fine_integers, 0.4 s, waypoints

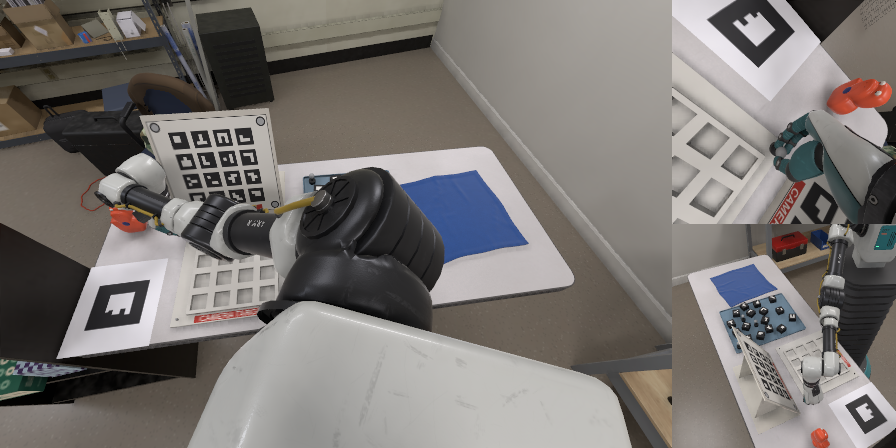R 548 -357 50, -42 -22 -88, 78 41 -47, 9, tips 15 35 124, 24 59 126, 6 58 125, -10 41 57, -21 41 51. Base. Head -75 57. Camera 14 -72 724, 13 -52 -84, -97 -26 1
54801,-35696,5037,-14570,-24169,6027,877,1453,3455,12397,2358,5874,12553,560,5790,12523,-953,4117,5712,-2138,4083,5148,0,0,0,-13087,9947

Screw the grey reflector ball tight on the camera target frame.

54837,-35771,5127,-22823,-14428,3606,0,1666,5245,11747,2165,4864,12198,599,4943,12144,-1059,4200,5659,-2147,4213,5108,4,-1,-1,-13070,9947
